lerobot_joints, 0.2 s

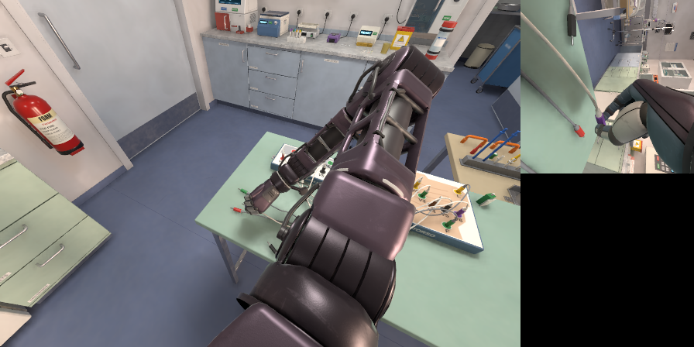R joints 3 109 -63 121 27 31 -30, 299 -318 911, 67 10 -73, -12 99 3, 1, tips 13 30 104, 13 50 105, 5 37 55, -9 35 49, -18 34 45. Torso joints 692. Base. Head -56 48. Camera 93 -70 1412, 37 -56 -74, -83 -55 0
{"j1.pos": 2.9, "j2.pos": 108.8, "j3.pos": -62.5, "j4.pos": 120.5, "j5.pos": 26.8, "j6.pos": 30.8, "j7.pos": -29.5, "grip.pos": 1, "thumb_x.pos": 12.7, "thumb_y.pos": 29.7, "thumb_z.pos": 103.7, "index_x.pos": 13.2, "index_y.pos": 49.6, "index_z.pos": 105.1, "middle_x.pos": 5.3, "middle_y.pos": 37.3, "middle_z.pos": 54.9, "ring_x.pos": -8.7, "ring_y.pos": 35.1, "ring_z.pos": 49.1, "little_x.pos": -18.2, "little_y.pos": 34.1, "little_z.pos": 44.5, "t1.pos": 692.0, "forward.pos": 0.0, "left.pos": 0.0, "turn_left.pos": 0.0, "pan.pos": -56.5, "tilt.pos": 47.6}

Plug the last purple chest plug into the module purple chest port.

{"j1.pos": 3.4, "j2.pos": 114.1, "j3.pos": -64.3, "j4.pos": 119.2, "j5.pos": 32.5, "j6.pos": 36.3, "j7.pos": -22.3, "grip.pos": 0, "thumb_x.pos": 13.9, "thumb_y.pos": 38.5, "thumb_z.pos": 100.7, "index_x.pos": 15.2, "index_y.pos": 40.8, "index_z.pos": 102.2, "middle_x.pos": 5.3, "middle_y.pos": 37.3, "middle_z.pos": 53.7, "ring_x.pos": -8.6, "ring_y.pos": 36.1, "ring_z.pos": 47.5, "little_x.pos": -18.2, "little_y.pos": 35.1, "little_z.pos": 43.0, "t1.pos": 692.0, "forward.pos": -0.2, "left.pos": 0.0, "turn_left.pos": 0.0, "pan.pos": -56.4, "tilt.pos": 47.6}
